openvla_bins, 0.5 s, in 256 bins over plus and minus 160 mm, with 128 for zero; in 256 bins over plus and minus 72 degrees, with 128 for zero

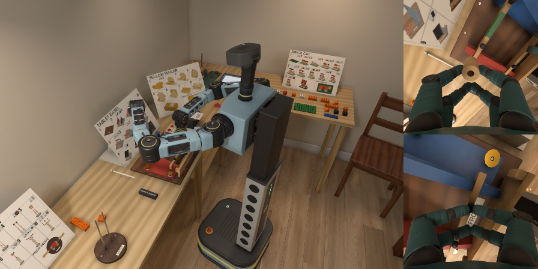R -114 77 1685, 0 77 64, 100 0 0, 4, tips 19 -9 109, 19 11 109, -19 6 108, -19 -6 108. L -314 36 1539, -1 77 63, 98 -10 14, 20, tips 19 18 130, 19 -18 131, -19 -3 131, -19 6 130. Base. Camera 1212, 1 -77 -64

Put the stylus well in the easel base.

128 133 132 128 128 128 0 128 129 128 128 127 127 128 126 127 128 130 127 128 128 128 128 128 128 11 128 128 128 128 128 128 128 128 128 128 128 128 128 128 128
